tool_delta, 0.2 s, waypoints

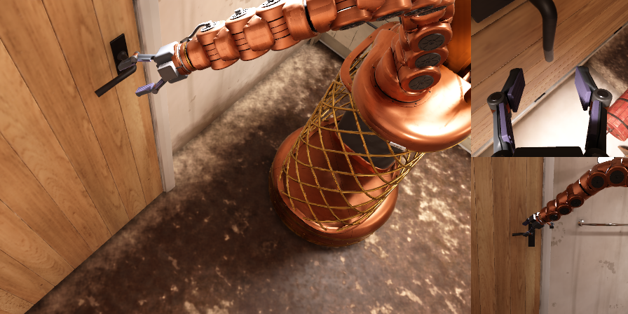R -162 855 617, -85 53 -4, 49 77 -41, 60. Camera 1915, 8 89 44, 100 -8 0

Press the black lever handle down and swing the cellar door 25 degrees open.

R500499505
